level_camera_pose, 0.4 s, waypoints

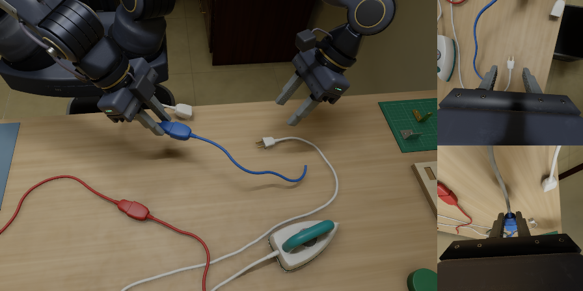R -86 519 356, 51 85 -14, 33 -4 94, 22. L 168 506 391, -42 88 -23, -26 12 96, 50. Camera 1400, 5 86 51, 100 -5 0
R478630339551585486533496594022 L542626348458588477474512596050

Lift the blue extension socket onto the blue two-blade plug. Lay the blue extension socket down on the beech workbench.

R476643333550585483534499594001 L543627347457588480474509596050
